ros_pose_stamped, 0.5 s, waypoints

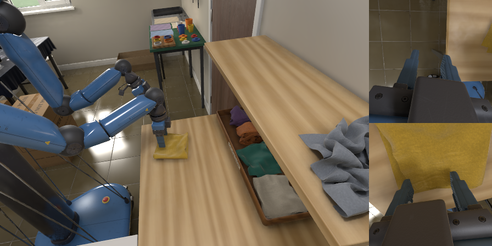R 532 63 34, 0 0 -100, -19 -98 0, 66. L 493 277 90, 41 -6 -91, -16 -99 0, 40. Base. Camera 590 -597 668, 5 76 -65, 99 -14 -8
right_pose: {position: {x: 0.5321, y: 0.0630, z: 0.0345}, orientation: {x: -0.996, y: 0.093, z: 0.001, w: 0.001}}
right_gripper: {position: 0.0657}
left_pose: {position: {x: 0.4935, y: 0.2766, z: 0.0897}, orientation: {x: 0.974, y: -0.078, z: 0.214, w: 0.016}}
left_gripper: {position: 0.0400}
base: {forward: 0.0000, left: 0.0000, turn_left: 0.000}

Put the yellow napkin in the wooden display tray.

right_pose: {position: {x: 0.5465, y: 0.0409, z: 0.0584}, orientation: {x: -0.998, y: 0.065, z: 0.001, w: 0.001}}
right_gripper: {position: 0.0697}
left_pose: {position: {x: 0.4933, y: 0.2762, z: 0.0899}, orientation: {x: 0.974, y: -0.078, z: 0.214, w: 0.016}}
base: {forward: -0.0002, left: -0.0001, turn_left: 0.000}
